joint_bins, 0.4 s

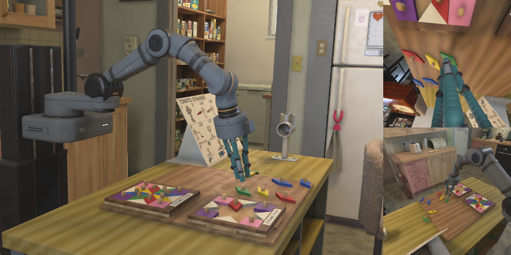R joints -10 14 51 76 4 52 14, 720 54 894, 18 20 -96, -67 -69 -27, 21. Torso joints 759. Base. Camera 1115 -1156 1256, -42 89 -17, 90 43 3

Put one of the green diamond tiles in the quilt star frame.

125 126 130 132 133 122 122 42 128 128 128 128
